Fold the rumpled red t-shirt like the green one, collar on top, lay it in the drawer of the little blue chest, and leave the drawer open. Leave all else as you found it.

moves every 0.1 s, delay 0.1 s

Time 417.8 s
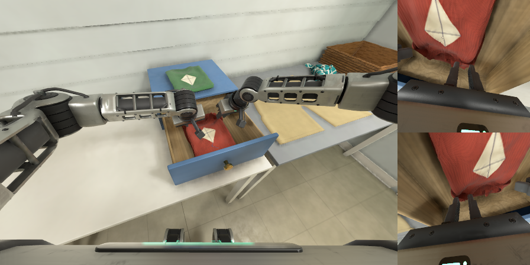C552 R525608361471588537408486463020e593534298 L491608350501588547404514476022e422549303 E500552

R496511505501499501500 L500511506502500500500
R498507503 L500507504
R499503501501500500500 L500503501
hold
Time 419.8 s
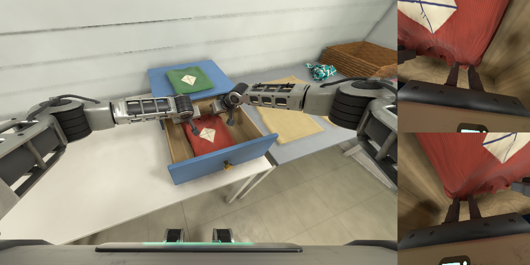C552 R519618375469586541409486461020e581542303 L487618365501585552404515477022e425553303 E500552

R499505503 L499505503
R499505503 L499505502
R499504502 L499505502
R500504502 L499504502
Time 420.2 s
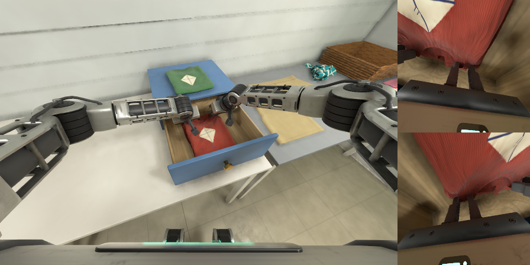C552 R519620376469586541409486461020e579544303 L487620366501585552404515477022e426554303 E500552

R500502501
R500500500 L500499500
R500495499 L501495498
R501490498 L501490498
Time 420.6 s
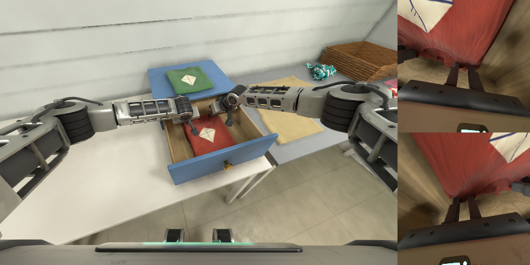C552 R519620377469586541409485461020e578545303 L487620366501585552404514477022e426554303 E500552

R501486497 L501486497
R502484496 L501484496e496490503
R502482495 L501483495
R502482494500500500505 L501482495500500500504
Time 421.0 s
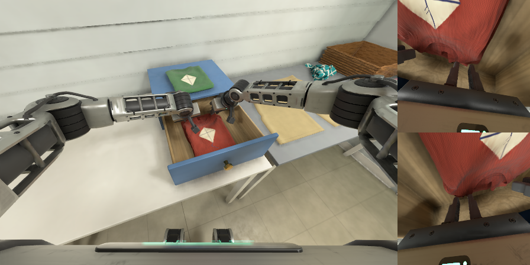C552 R519614375469586541409486461020e581541303 L487614365501585552404515477022e425551303 E500552

R503481492499500500500e509485499 L502481492499500500500
R505481490498500499504 L502480489498500500503
R508479488497500498500 L501479486497500500500
R509478486496501498503 L501478484496499500503
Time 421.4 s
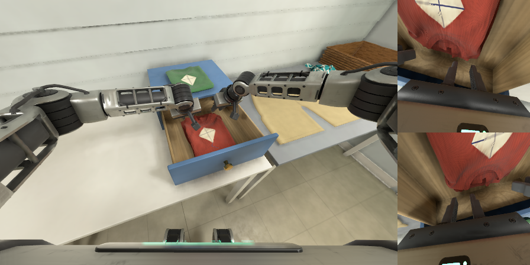C552 R521606371470587540409486462029e586535302 L488606361501586551404514477030e423548304 E500552

R509478486496501498500 L501478482495499499500
R510479486496500498504 L501478482495500499504
R509480486496500498500 L501480484495500499500e495488501
R508481487496500498504 L501482485495500500504
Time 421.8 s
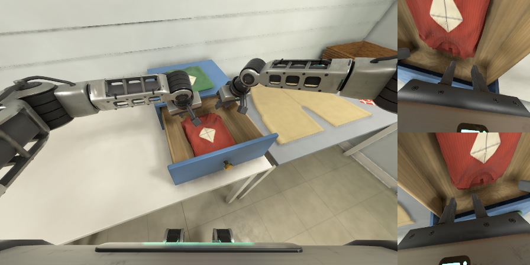C552 R525596365473590535408486463036e592529300 L488596353502590544404514476037e420544304 E500552

R507485489496500498500 L501485487496499500500
R506488492497500498500 L501488490497499500500
R503493495 L501493495
L500498498
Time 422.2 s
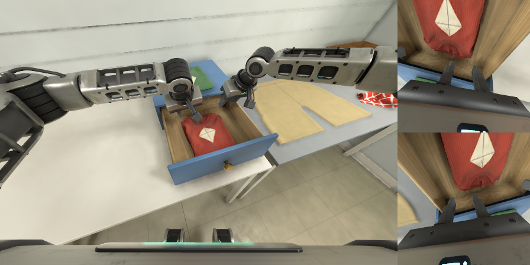C552 R528590361475592531407487464040e595525298 L488590348501592540404513474041e419540304 E500552

hold
hold
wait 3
L500501500
hold
